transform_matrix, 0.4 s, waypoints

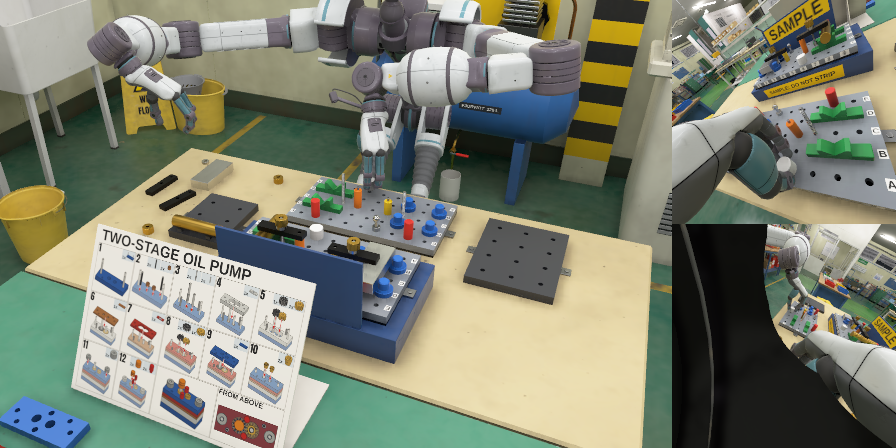R 671 -461 155, -15 0 -99, 4 100 0, 74, tips 22 11 154, 34 105 155, 9 105 155. L 630 86 61, 1 0 -100, -87 -50 -1, 21, tips 22 -36 153, 34 -77 154, 8 -77 155. Base. Camera 2013 506 877, -78 -29 -55, -35 94 -1
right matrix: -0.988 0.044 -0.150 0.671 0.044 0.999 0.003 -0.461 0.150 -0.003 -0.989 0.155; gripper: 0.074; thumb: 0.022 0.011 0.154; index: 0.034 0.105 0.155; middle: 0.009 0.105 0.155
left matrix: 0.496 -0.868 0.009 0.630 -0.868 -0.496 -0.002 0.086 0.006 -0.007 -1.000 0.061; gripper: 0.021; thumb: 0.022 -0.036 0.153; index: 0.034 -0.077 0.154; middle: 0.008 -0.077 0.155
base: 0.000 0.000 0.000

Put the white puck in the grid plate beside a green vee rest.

right thumb: 0.022 0.010 0.154; index: 0.034 0.106 0.155
left matrix: 0.496 -0.868 0.009 0.630 -0.868 -0.496 -0.002 0.086 0.007 -0.007 -1.000 0.050; gripper: 0.006; thumb: 0.022 -0.052 0.149; index: 0.032 -0.070 0.152; middle: 0.008 -0.068 0.151
